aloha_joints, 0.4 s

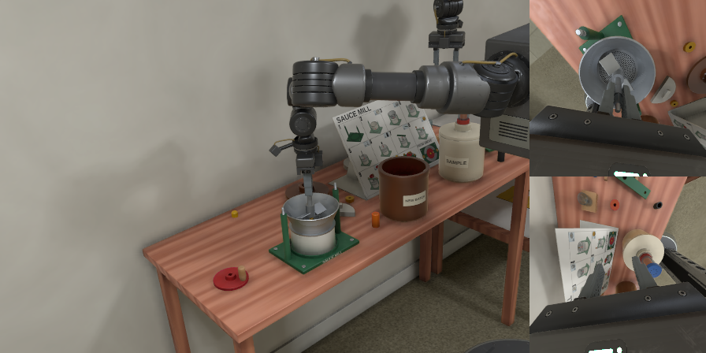R joints 128 30 -128 100 -67 28 -137, 540 -280 1162, 0 0 -100, -93 -37 0, 50. L joints 107 55 -124 102 -69 5 -2, 486 438 996, 0 1 -100, 69 -73 -1, 13. Torso joints 824. Base. Camera -551 1345 1707, 73 -53 -43, -63 -77 -11
[1.869, 0.964, -2.166, 1.782, -1.204, 0.092, -0.028, 0.12, 2.229, 0.525, -2.238, 1.747, -1.172, 0.494, -2.392, 0.45, 0.824, 0.000, 0.000, 0.000]

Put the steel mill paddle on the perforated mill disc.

[1.861, 0.965, -2.168, 1.788, -1.196, 0.084, -0.050, 0.00, 2.229, 0.525, -2.239, 1.747, -1.172, 0.494, -2.392, 0.45, 0.825, 0.000, 0.000, 0.000]
